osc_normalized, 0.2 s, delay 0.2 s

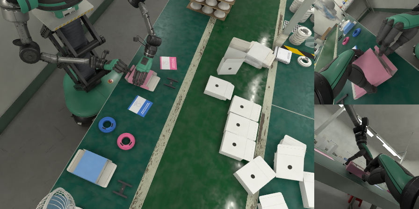R 439 42 34, 84 31 -44, 42 15 90, 0, tips 15 36 125, 16 58 126, 6 44 75, -10 40 66, -21 39 60. L 512 73 30, 1 -4 -100, -23 97 -4, 96, tips 15 16 120, 21 -112 120, 4 -110 122, -13 -108 121, -28 -105 102. Base. Camera 1061 -481 1039, -30 41 -86, 74 67 6

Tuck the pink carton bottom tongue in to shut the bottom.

[0.029, 0.010, 0.003, 0.033, -0.107, -0.001, 0.99, 0.000, 0.000, 0.000, 0.000, 0.000, 0.000, 0.000, 0.000, 0.000, 0.000, 0.000, 0.000, 0.000, 0.000, 0.000, 0.000, 0.000, 0.000, 0.000, 0.000, 0.000, -1.00, 0.000, 0.000, 0.000, 0.000, 0.000, 0.000, 0.000, 0.000, 0.000, 0.000, 0.000, 0.000, 0.000, 0.000, 0.000, 0.000, 0.000, 0.000]
